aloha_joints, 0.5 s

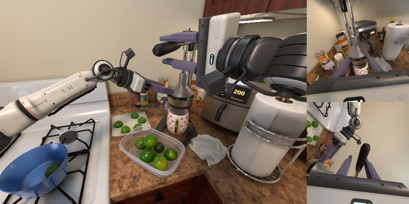R joints 95 48 -65 127 -141 52 -36, 531 -39 1339, 82 57 -2, -8 14 99, 48. L joints 86 25 -70 73 -76 43 -25, 659 -53 1172, 41 -82 -39, -89 -45 0, 64. Torso joints 381. Base. Head 0 29. Camera 160 0 1378, 88 0 -48, 0 -100 0
[1.498, 0.428, -1.218, 1.268, -1.322, 0.750, -0.432, 0.50, 1.653, 0.844, -1.132, 2.216, -2.457, 0.905, -0.636, 0.38, 0.381, 0.000, 0.000, 0.000, -0.005, 0.498]

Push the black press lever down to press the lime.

[1.499, 0.419, -1.217, 1.253, -1.319, 0.754, -0.439, 0.50, 1.631, 0.886, -1.202, 2.231, -2.474, 0.844, -0.722, 0.34, 0.380, 0.000, 0.000, 0.000, -0.005, 0.498]
